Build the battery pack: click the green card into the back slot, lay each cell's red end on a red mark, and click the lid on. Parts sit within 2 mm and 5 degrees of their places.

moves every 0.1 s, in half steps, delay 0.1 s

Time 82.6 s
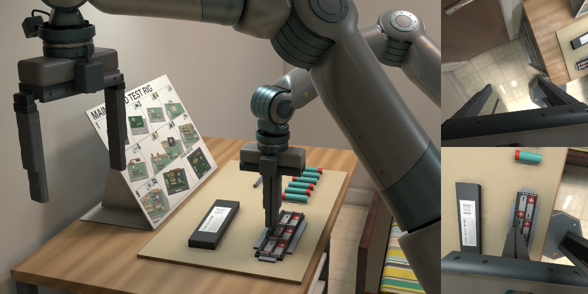C518 R527643543500600502594500466002e598549579 L452577441500600500559500580128e533526460

hold
hold
R502498500
hold
hold
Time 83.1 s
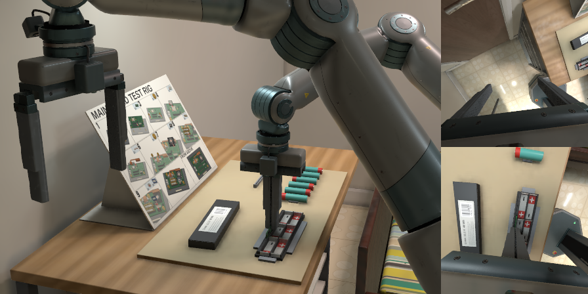C518 R526644543500600500594500466002e598550580 L452577441500600500559500580128e533526460

R502504500
R502510500
R502512500
R502514500
R502518500
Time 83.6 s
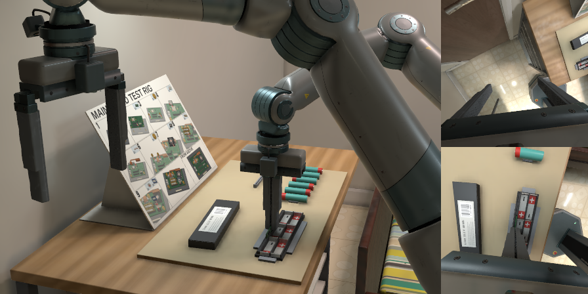C518 R526644543500600500594500466002e598550580 L452576441500600500559500580128e533526460

R502520500
R502520500
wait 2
R502514500
R502506500
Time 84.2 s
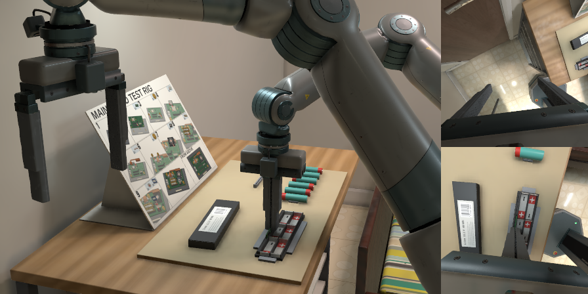C518 R526644543500600500594500466002e598550580 L452577441500600500559500580128e533526461

R502502500
R502498500
R502496500
R502494500
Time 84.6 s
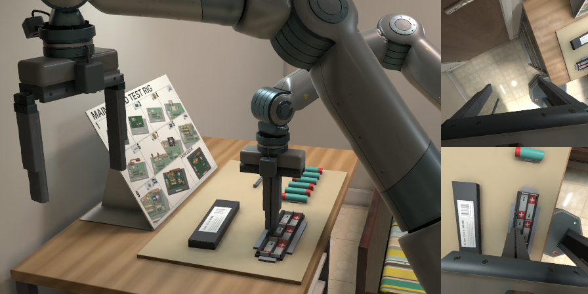C518 R526644543500600500594500466002e598551580 L452577441501600500559500580128e533526460

hold
hold
R504496500
hold
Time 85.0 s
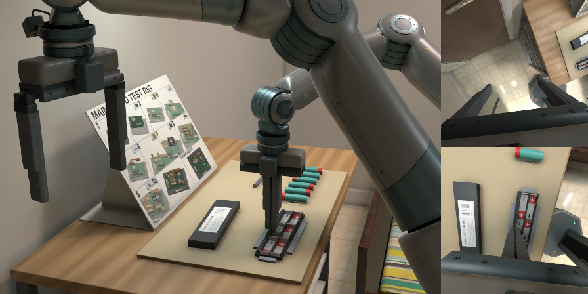C518 R526644543500600500594500466002e598550581 L452577441500600500559500580128e533526460

hold
hold
R502500500
R502502500500500500514
R502504500
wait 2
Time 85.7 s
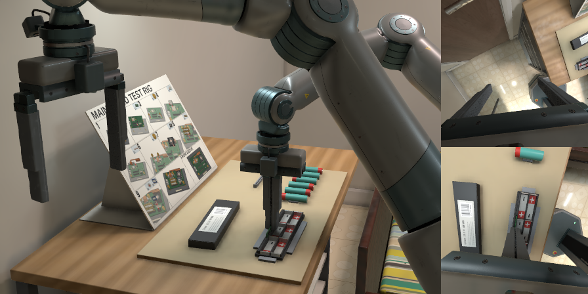C518 R526644543500600499594500466002e598550581 L452577441500600500559500580128e533526460

hold
R502498500
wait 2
R502486500
R502472502e505488494
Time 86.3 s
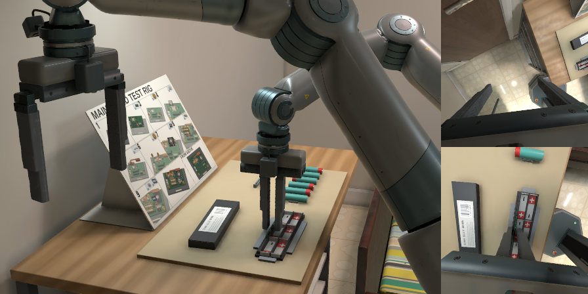C518 R527644543500600499594500466016e598551581 L452577441500600500559500580128e533526460

R507464511
R514464527500500500540
R525474556502500500540
R535480583500500500540
